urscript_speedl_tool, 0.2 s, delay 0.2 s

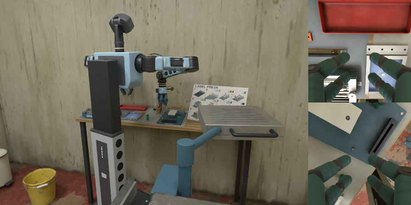R 60 425 1632, 1 100 -5, 24 -5 -97, 24, tips 19 -20 131, 19 20 131, -19 20 131, -19 -21 131. L -252 396 1913, 0 100 0, 96 0 -27, 29, tips 19 22 131, 19 -23 131, -19 -23 131, -19 22 131. Base. Camera 1426, 0 25 97, 100 2 0

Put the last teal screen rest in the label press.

speedl(in_tool([-0.003, -0.002, -0.001, 0.00, 0.00, 0.00]), a=5) # right
rq_move(199) # right
set_thumb([0.000, 0.000, 0.000]) # right
set_index([0.000, 0.000, 0.000]) # right
set_middle([0.000, 0.000, 0.000]) # right
set_ring([0.000, 0.000, 0.000]) # right
speedl(in_tool([0.000, -0.003, 0.000, 0.00, 0.00, 0.00]), a=5) # left
rq_move(188) # left
set_thumb([0.000, 0.000, 0.000]) # left
set_index([0.000, 0.000, 0.000]) # left
set_middle([0.000, 0.000, 0.000]) # left
set_ring([0.000, 0.000, 0.000]) # left
set_base([-0.082, 0.217, 0.00])
